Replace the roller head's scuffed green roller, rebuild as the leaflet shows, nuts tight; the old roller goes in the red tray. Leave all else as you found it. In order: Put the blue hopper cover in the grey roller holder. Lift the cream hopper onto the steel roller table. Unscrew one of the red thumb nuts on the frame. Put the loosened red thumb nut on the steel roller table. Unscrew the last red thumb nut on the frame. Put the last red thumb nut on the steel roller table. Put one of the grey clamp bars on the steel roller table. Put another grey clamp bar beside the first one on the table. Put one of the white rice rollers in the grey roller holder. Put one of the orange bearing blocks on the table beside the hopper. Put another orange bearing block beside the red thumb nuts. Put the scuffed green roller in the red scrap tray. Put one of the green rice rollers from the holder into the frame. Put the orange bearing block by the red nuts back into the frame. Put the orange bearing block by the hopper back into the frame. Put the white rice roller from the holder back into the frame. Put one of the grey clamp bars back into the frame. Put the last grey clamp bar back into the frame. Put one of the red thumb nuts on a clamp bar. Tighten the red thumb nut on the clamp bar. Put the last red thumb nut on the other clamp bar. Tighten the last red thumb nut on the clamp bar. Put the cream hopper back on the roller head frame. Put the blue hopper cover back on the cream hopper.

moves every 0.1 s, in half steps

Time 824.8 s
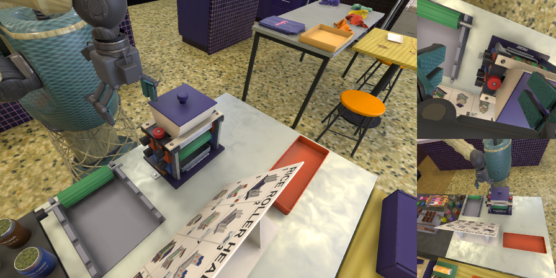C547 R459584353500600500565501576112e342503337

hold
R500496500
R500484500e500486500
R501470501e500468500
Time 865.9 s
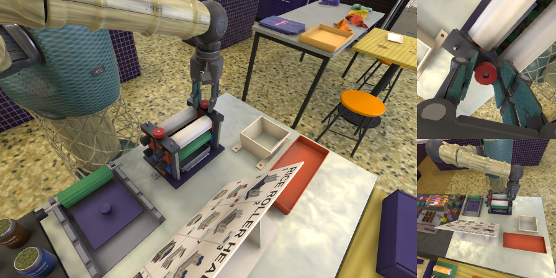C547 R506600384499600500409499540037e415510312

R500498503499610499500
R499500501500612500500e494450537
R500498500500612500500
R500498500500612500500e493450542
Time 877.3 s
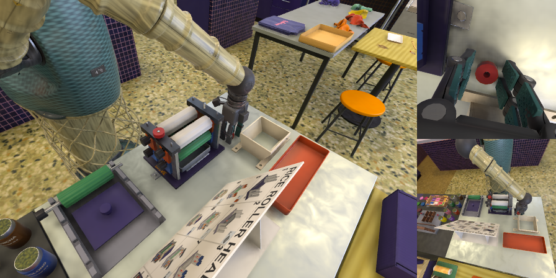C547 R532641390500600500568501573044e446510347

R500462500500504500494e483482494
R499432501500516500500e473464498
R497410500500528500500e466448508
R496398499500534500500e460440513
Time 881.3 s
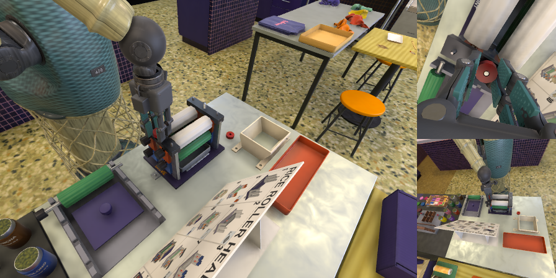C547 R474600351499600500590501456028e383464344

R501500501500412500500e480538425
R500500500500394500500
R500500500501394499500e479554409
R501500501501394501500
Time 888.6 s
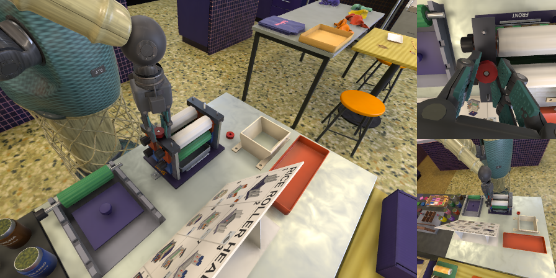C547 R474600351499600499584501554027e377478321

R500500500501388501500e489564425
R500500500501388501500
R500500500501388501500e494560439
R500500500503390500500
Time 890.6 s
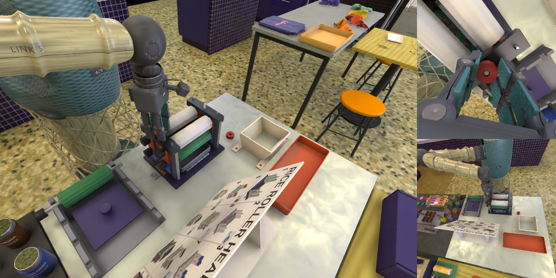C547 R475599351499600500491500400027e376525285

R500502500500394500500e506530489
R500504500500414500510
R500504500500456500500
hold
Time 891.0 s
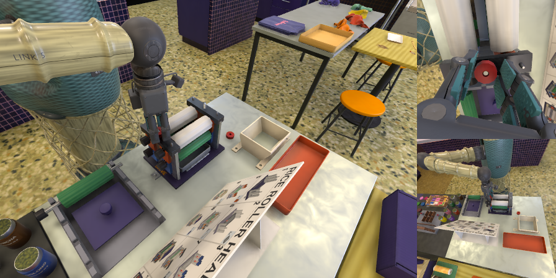C547 R475600351500600499540500408037e376529283

hold
R500498503500500500500
hold
hold
R501500501500544500500
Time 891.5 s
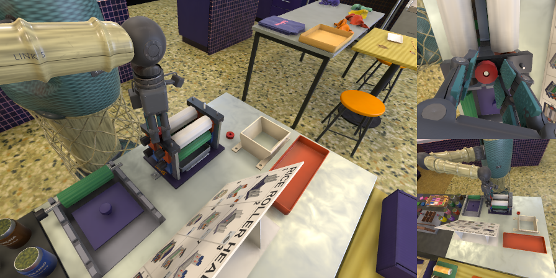C547 R475600351500600500536500407037e376529283

R501500501500588500500e500480508
R500498503500604500500
R500498500500606500500e497474511
R500500500499608501500
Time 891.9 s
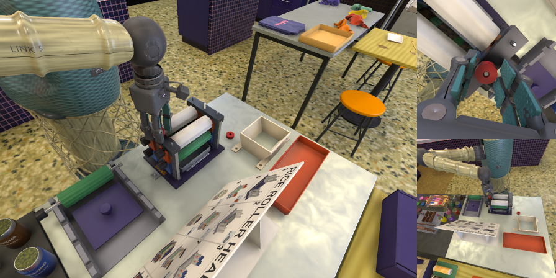C547 R475600351499600500470500405037e376524285

R500500500499606501500e498472513
R501498501499606499500
R499498501499606499500e497472514
R499498501500606500500
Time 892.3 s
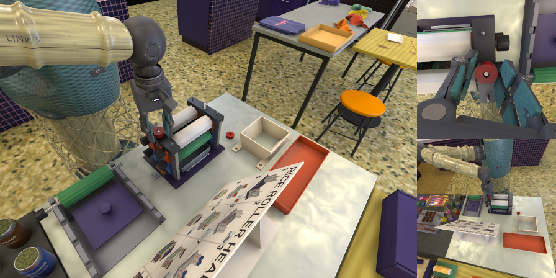C547 R474600351499600499407499464037e375517288

R501500501500606500500e498468518
R501498501500606500500
R499498501500606500500e498464521
R500498500499606501500
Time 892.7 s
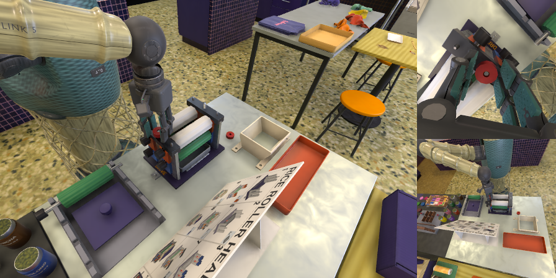C547 R474600351499600500405499532037e374510293

R501500501499606501500e501462524
R501500501499608499500
R500500500499608499500e501458530
R499498501500610500500
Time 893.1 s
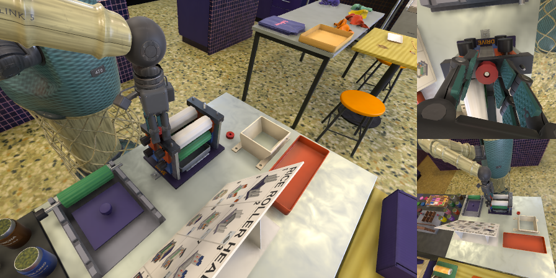C547 R475600351500600500467500594037e375501299

R501498501500610500500e503452538
R501498501500612500500e505450543
R500498500500612500500e505448548
R500498500500612500500e506446552
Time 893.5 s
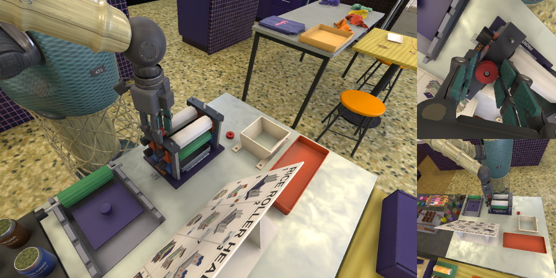C547 R475600351499600500548500588037e375490308

R501498501499612501500e509446558
R501498501499612501500
R499500501499612501500e513442571
R499498501499612499500
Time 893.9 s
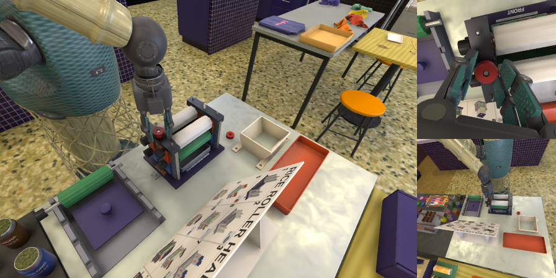C547 R475600351499600500597501523037e378477322

R500498500499610499500e515446580
R500498500500612500500
R501500501500612500500e524454588
R501500501500594500500
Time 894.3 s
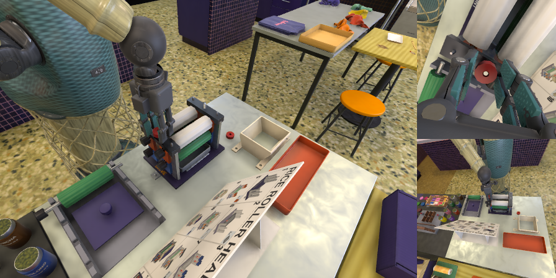C547 R475600351499600500583501444037e382466340

R500498500500550500500
hold
hold
R500500500499500501463
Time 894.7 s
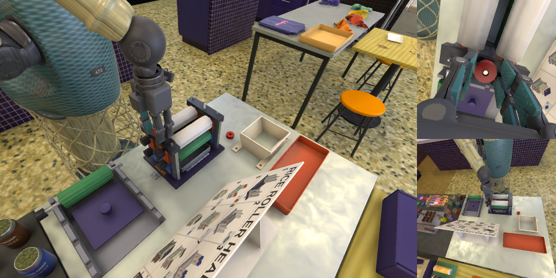C547 R475600351499600500575501434037e383464346

hold
hold
hold
hold
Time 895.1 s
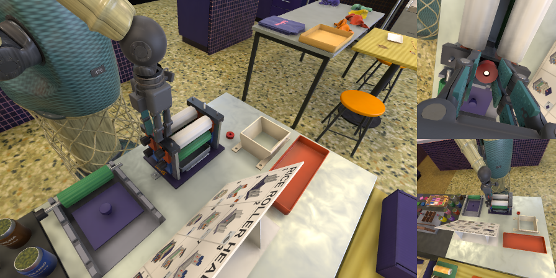C547 R474600351499600500575501433029e384464346

hold
R501500501501452499500e485520453
R501500501501406499500e475540413
R501500501501388499500e474550400
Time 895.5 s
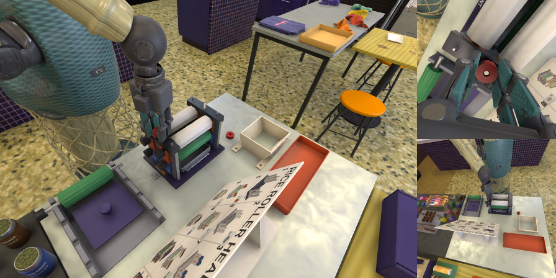C547 R474600351499600499596501471029e381467338

R501500501501388499500
R501500501501388499500e479560409
R501500501503390500500
R501500501503388500500e486564419
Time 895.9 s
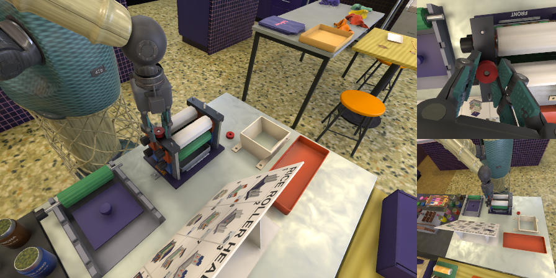C547 R475600351499600499591501542029e377479320

R501502501503388500500
R501502501501388501500e491564433
R500502500501388501500
R500502500501388501500e494560445
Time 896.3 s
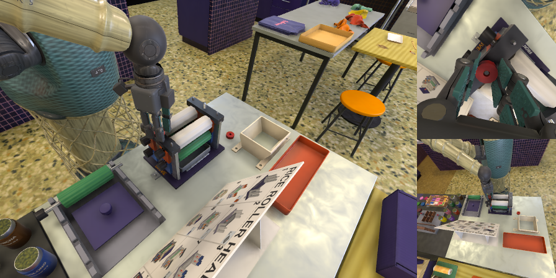C547 R475599351499600499520501598029e375491307

R500502500501388501500
R500502500501390501500e498554458
R500502500501388501500
R500502500501388501500e499550465
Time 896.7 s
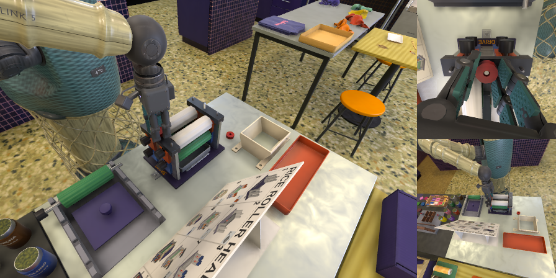C547 R475599351499600499450500586029e375502298

R500502500501390501500
R500502500501392501500e501546469
R500502500501392501500
R500502500501394501500e502540476
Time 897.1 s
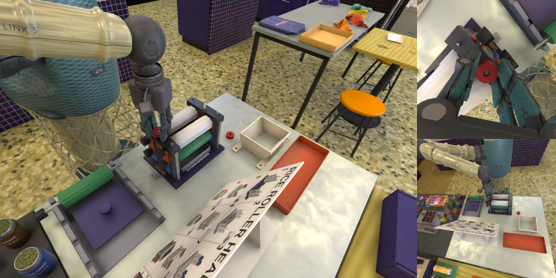C547 R475599351500600499403500523029e375511292

R500502500501394501500
R500502500501396501500e503538480
R501504499501394501500
R501504499501394501500e505534485
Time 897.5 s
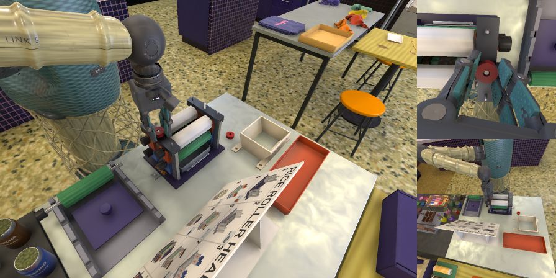C547 R474599351500600500415500447029e375519288

R501504499500394503500
R501504499500394503500e506532486
R501504499501396501500
R501504499500394500500e506530489
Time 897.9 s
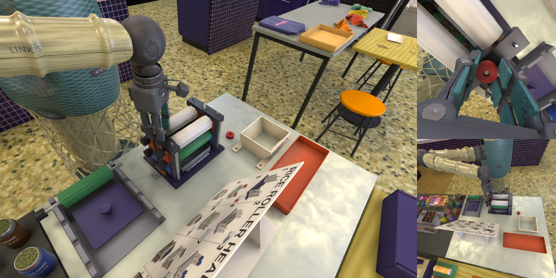C547 R474599351500600500487500401029e375525285

R501504501500394500500
R501504501500414500510e506524492
R501504501500456500508
hold
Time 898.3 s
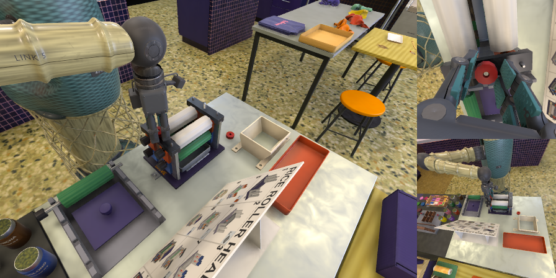C547 R475600351499600500535500406037e376530283

R501498501500498500500
hold
hold
R499500501
R499500501
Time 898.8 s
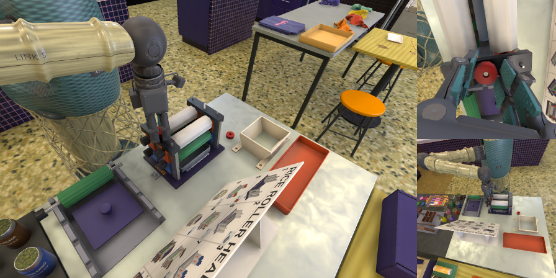C547 R475600351499600500536500407037e376530283

hold
R501500501500520500500
R500500500500562500500e501488507
R500498500500594500500
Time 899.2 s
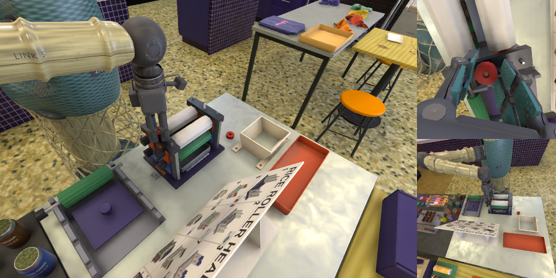C547 R475600351499600500516500401037e376528284

R500500500500604500500e497474511
R501498501499606501500
R500500503499606501500e500472511
R500498503499608499500
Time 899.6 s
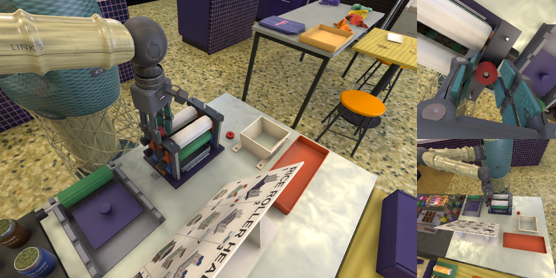C547 R475600351499600500441499419037e376522286

R500500500499606499500e496472513
R500498500500606500500
R500500500500606500500e497468517
R500498500499608501500
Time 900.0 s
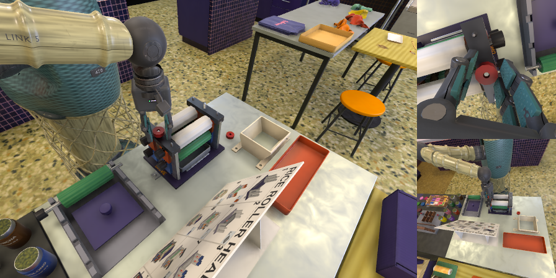C547 R475600351499600500401499486037e375515289

R500498503500606500500e500466520
R500498503500606500500
R500500500500606500500e500464523
R500498500497606500500e501462524
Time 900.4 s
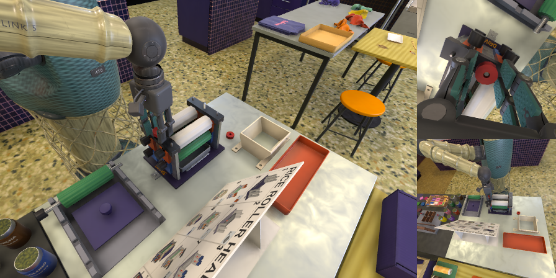C547 R475600351499600500420499561037e375507294

R500500500499608501500
R501500501500610500500e501456533
R501498501500612500500
R499498501500610500500e502452540
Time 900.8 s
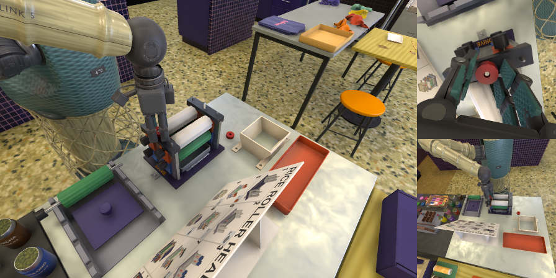C547 R475600351499600500480500598037e375497301

R500498500497612500500e503450541
R501500501499612501500
R501498501500610500500e507444554
R500498500499612499500e506444558
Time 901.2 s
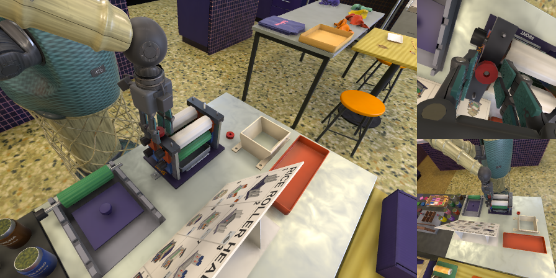C547 R475600351499600500559501581037e376486311

R499498501499612499500
R499498501500612500500e513444571
R501498501500610500500
R500500500500610500500e520448581
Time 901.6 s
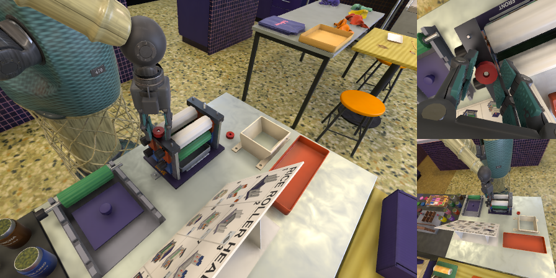C547 R475600351499600500600501500037e379474327

R500498500500612500500e521452585
R501498501500610500500e522454590
R501498501497578500500
R501498501497532500500
